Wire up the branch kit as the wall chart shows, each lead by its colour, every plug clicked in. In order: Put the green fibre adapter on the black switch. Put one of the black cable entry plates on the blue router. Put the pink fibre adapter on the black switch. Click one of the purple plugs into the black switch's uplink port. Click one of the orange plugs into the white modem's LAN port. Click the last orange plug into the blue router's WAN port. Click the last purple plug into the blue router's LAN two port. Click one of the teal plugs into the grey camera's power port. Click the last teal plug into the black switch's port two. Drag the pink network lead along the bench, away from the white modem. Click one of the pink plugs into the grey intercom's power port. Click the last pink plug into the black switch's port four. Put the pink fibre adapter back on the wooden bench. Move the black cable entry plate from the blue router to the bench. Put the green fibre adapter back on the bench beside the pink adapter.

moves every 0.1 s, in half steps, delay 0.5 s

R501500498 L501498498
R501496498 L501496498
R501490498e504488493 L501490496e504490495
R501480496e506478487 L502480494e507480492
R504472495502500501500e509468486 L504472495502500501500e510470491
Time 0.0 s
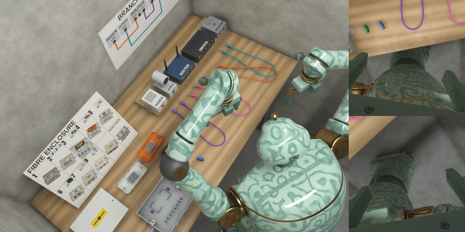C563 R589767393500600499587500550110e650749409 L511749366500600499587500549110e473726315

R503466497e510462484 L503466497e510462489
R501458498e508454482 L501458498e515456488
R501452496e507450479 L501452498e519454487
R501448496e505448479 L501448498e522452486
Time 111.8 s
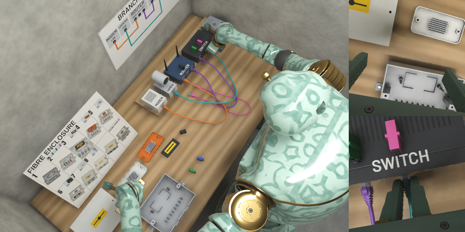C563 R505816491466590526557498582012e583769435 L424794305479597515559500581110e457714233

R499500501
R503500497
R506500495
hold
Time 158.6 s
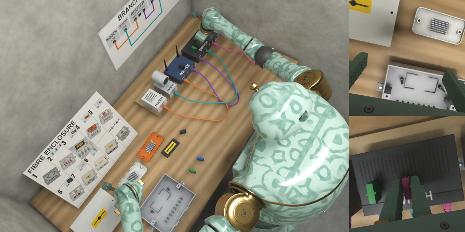C563 R494806499471594519556500583013e564771443 L423794304480597515559500581110e459729229

hold
R502480496
R505462488500502500500
R513452470500504500500
R521454449500508500500
R533472428500512500500
R538490413499514501500
R541502407497514500500
R540508406497516500500
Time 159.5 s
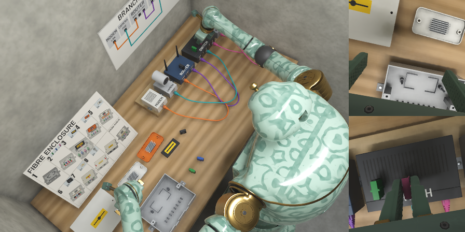C563 R494802498471594519556500583013e565770443 L423794305480597515559500581110e459729229

R540514406499516499500
R540518406499516499500e549520486
R539524409497516500500e545518484
R539530409497516500500e543516486
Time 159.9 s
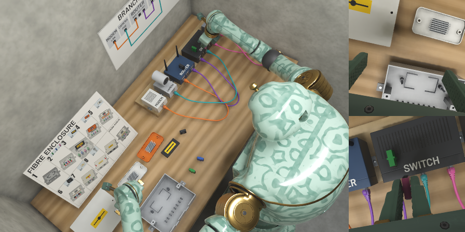C563 R500796484472593522562500578013e574777442 L423794304480597515559500581110e459729229

R539534409497516500500e539514487
R539534409499518499500e535512485
R538536413499518499500e528512483
R536540417497516500500e525518477
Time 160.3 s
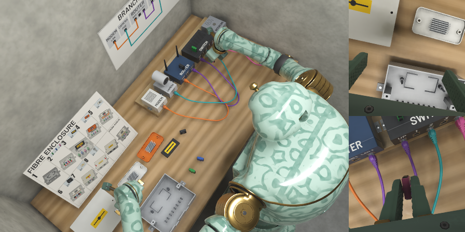C563 R509798463475593525571500570013e585782439 L423794304480597515559500581110e459729229

R526554439497510500500
R515564465500506500500
R506562486
R502552496
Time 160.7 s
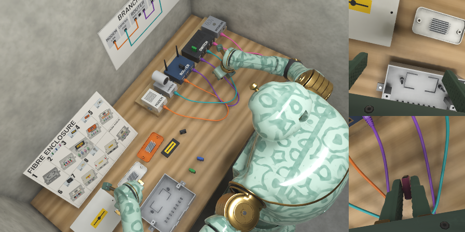C563 R517805444478594528579500561013e594786435 L423794304480597515559500581110e459729229

R501540499
R501526499
R500512500
hold
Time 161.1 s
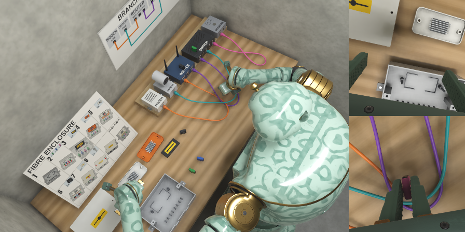C563 R523817431481594529584500554013e600791428 L423794304480597515559500581110e459729229

hold
hold
R500500500
R500502500500500500515
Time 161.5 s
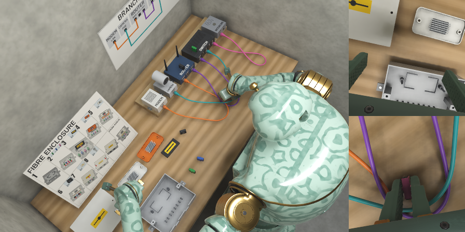C563 R523826431481594529585500553013e603793425 L423794304480597515559500581110e459729229

hold
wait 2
R501496499
R501478499
R501454501
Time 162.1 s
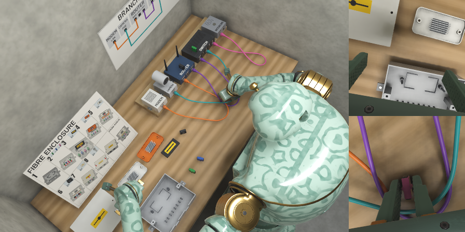C563 R523827431481594529585500553028e603793425 L423794304480597515559500581110e459729229

R500432500
R497418500e469466549
R496412501e467426586
R490416506499498499500e466398597
R467432524499492499500e460410576
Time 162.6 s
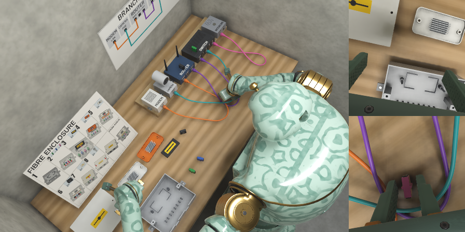C563 R523825430481594529584500554028e603793425 L423794304480597515559500581110e459729229

R442452541499488499503
R422472551499484499500
R413484556499482501500e436520485
R412490557501480501500e431526476
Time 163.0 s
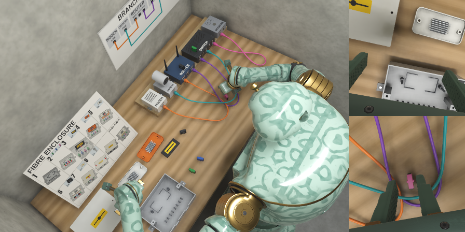C563 R522808430481594530584501554028e596785436 L423794304480597515559500581110e459729229

R411492560501480501500e426518474
R410492558501480501500e422508476
R410492558501480501500e421498477
R414492557501482501500e423486483
